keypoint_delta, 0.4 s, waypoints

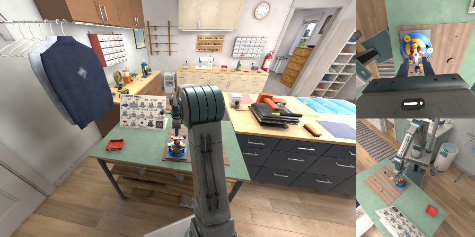R -6 508 572, 0 100 0, 4 0 100, 35. Base. Camera 1541, 0 57 82, 100 0 0

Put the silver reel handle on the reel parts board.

R500543499502501500500501500 B500500500
